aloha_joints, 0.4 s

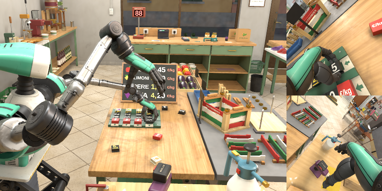R joints 123 35 -66 83 -101 107 -136, 516 -154 461, 0 0 -100, 100 0 0, 96, tips 15 -12 123, 21 106 124, 4 106 125, -13 107 122, -28 104 102. L joints 71 79 -75 78 88 -42 -2, 548 528 32, 1 1 -100, -100 0 -1, 34, tips 16 -23 124, 24 -72 125, 7 -72 125, -10 -43 56, -22 -42 51. Torso joints 249. Base. Camera 524 -1048 775, -1 94 -35, 100 2 2
[1.244, 1.386, -1.308, 1.365, 1.543, -0.730, -0.037, 0.35, 0.016, -0.023, 0.124, 0.024, -0.072, 0.125, 0.007, -0.072, 0.125, -0.010, -0.043, 0.056, -0.022, -0.042, 0.051, 2.143, 0.619, -1.147, 1.456, -1.769, 1.859, -2.368, 1.00, 0.015, -0.012, 0.123, 0.021, 0.106, 0.124, 0.004, 0.106, 0.125, -0.013, 0.107, 0.122, -0.028, 0.104, 0.102, 0.249, 0.000, 0.000, 0.000]

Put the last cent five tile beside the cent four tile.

[1.243, 1.382, -1.306, 1.356, 1.547, -0.730, -0.044, 0.47, 0.015, -0.016, 0.124, 0.024, -0.078, 0.125, 0.007, -0.078, 0.125, -0.010, -0.042, 0.057, -0.021, -0.041, 0.052, 2.144, 0.619, -1.147, 1.455, -1.769, 1.859, -2.368, 1.00, 0.015, -0.012, 0.123, 0.021, 0.106, 0.124, 0.004, 0.106, 0.125, -0.013, 0.107, 0.122, -0.028, 0.104, 0.102, 0.249, 0.000, 0.000, 0.000]
